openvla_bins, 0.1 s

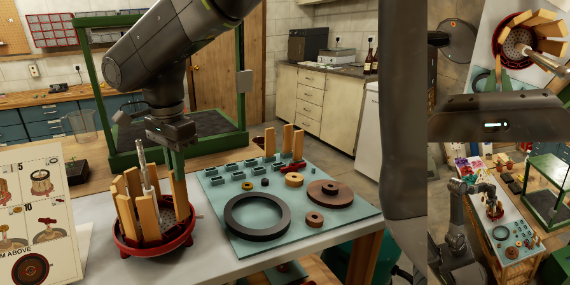R -79 64 540, 8 91 41, -70 -24 67, 11. Base. Camera 471, -7 -91 -41

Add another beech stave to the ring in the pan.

123 133 125 128 128 128 0 128 128 128
